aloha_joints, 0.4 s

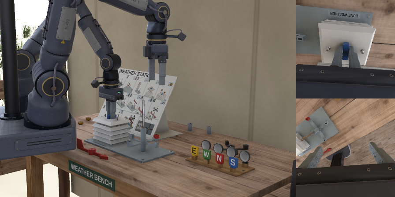R joints 7 8 5 102 -22 71 17, 401 -300 315, 0 0 -100, -21 -98 0, 110. L joints -20 43 5 115 -37 37 -109, 380 54 115, -1 0 -100, -26 97 0, 13. Torso joints 577. Base. Camera -310 -1598 533, 45 87 -19, 89 -46 0
[-0.352, 0.747, 0.080, 2.002, -0.644, 0.649, -1.895, 0.12, 0.127, 0.133, 0.080, 1.775, -0.386, 1.238, 0.288, 1.00, 0.577, 0.000, 0.000, 0.000]

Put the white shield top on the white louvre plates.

[-0.355, 0.765, 0.071, 2.002, -0.657, 0.633, -1.885, 0.40, 0.127, 0.135, 0.080, 1.773, -0.386, 1.239, 0.288, 1.00, 0.576, 0.000, 0.000, 0.000]
